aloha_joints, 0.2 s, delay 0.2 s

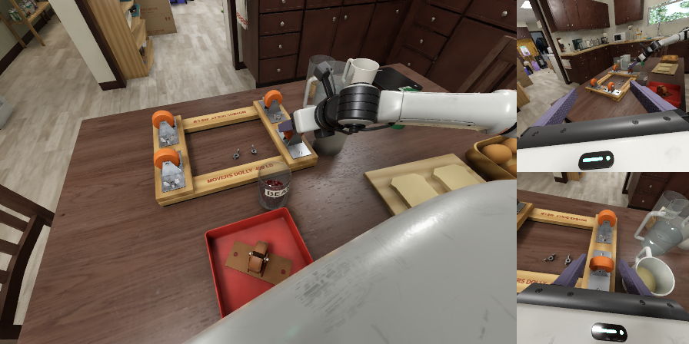R joints 59 79 -71 127 -146 63 71, 521 -369 117, 72 -13 -68, -18 -98 0, 79. L joints 10 45 37 101 -64 92 -47, 434 345 308, 48 -86 -17, -87 -48 -1, 128. Torso joints 290. Base. Head -29 50. Camera 137 -37 504, 56 -30 -77, -48 -88 0
[0.180, 0.785, 0.641, 1.767, -1.112, 1.606, -0.818, 1.00, 1.026, 1.378, -1.241, 2.214, -2.541, 1.096, 1.236, 0.62, 0.290, 0.000, 0.000, 0.000, -0.499, 0.881]

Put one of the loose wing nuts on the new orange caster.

[0.179, 0.784, 0.641, 1.766, -1.113, 1.606, -0.820, 1.00, 1.268, 1.100, -1.130, 2.038, -2.121, 1.498, 1.221, 0.31, 0.291, 0.000, 0.000, 0.000, -0.499, 0.880]
